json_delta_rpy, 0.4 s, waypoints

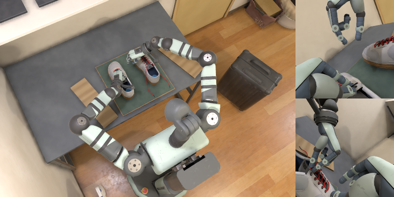R 585 -69 943, 5 31 -95, 27 91 31, 9, tips 12 24 105, 13 55 105, 6 37 62, -8 33 55. L 550 2 884, 10 -39 -91, -94 25 -21, 0, tips 12 -34 105, 14 -44 106, 5 -37 54, -8 -35 49. Base. Camera -30 280 2260, 27 -23 -94, -51 -86 6

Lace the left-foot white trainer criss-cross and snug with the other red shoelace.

{"right": {"position": {"x": 0.0, "y": -0.5, "z": -0.1}, "rotation": {"roll": 0.3, "pitch": 0.2, "yaw": -0.4}, "thumb": {"thumb_x": 0.4, "thumb_y": -0.6, "thumb_z": -0.6}, "index": {"index_x": -0.6, "index_y": 0.1, "index_z": 0.2}, "middle": {"middle_x": -0.1, "middle_y": -0.3, "middle_z": -1.2}, "ring": {"ring_x": -0.1, "ring_y": 0.2, "ring_z": -0.4}}, "left": {"position": {"x": -1.0, "y": -1.7, "z": 4.0}, "rotation": {"roll": -8.6, "pitch": -1.7, "yaw": 1.0}, "thumb": {"thumb_x": 1.1, "thumb_y": -10.1, "thumb_z": -3.0}, "index": {"index_x": 1.3, "index_y": 9.4, "index_z": -2.9}, "middle": {"middle_x": 0.0, "middle_y": 0.4, "middle_z": 0.3}, "ring": {"ring_x": 0.0, "ring_y": 0.0, "ring_z": -0.1}}, "base": {"forward": 0.4, "left": -0.6, "turn_left": 0.0}}
